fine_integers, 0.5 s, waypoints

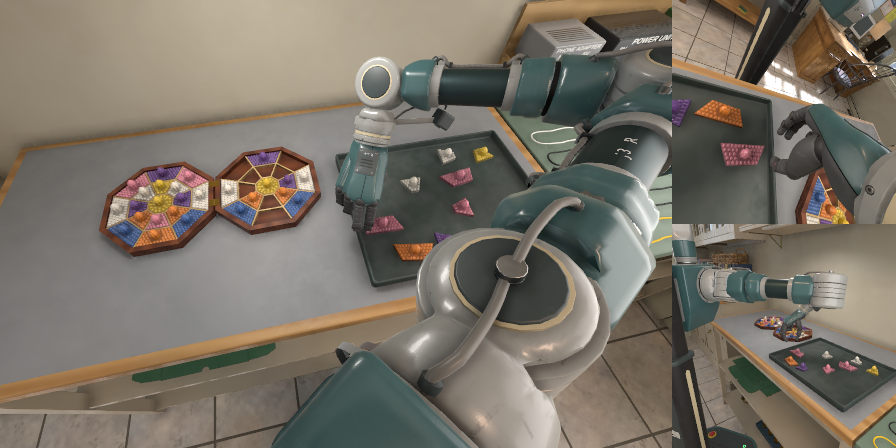R 284 -328 874, 2 0 -100, -48 88 -1, 36, tips 15 21 125, 24 72 125, 7 73 125, -10 40 66, -21 39 60. Base. Head -46 57. Camera 100 -56 1344, 37 -39 -84, -72 -69 0
28437,-32830,87446,-7710,30289,-60,3635,1532,2106,12470,2399,7219,12534,671,7263,12492,-970,3979,6597,-2110,3876,5991,0,0,0,-8044,9985

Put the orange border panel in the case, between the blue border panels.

17777,-35803,85884,-11503,29114,-10,3673,1545,2114,12471,2397,7225,12532,669,7269,12488,-974,3977,6584,-2086,3867,5997,-2,-5,-1,-8027,9979
